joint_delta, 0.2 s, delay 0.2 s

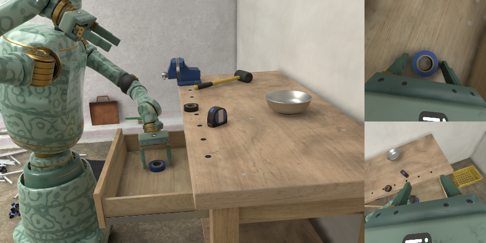R joints 85 115 -22 135 -106 85 17, 407 -418 490, 81 -10 -59, -13 -99 -2, 75. L joints 71 -14 -84 61 -140 64 -26, 485 -235 18, 8 -51 -86, -99 -16 0, 84. Torso joints 172. Camera 562 -1279 590, 2 93 -36, 100 -5 -6

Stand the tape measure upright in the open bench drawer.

R433446515503463485510500 L540515505559501546526500
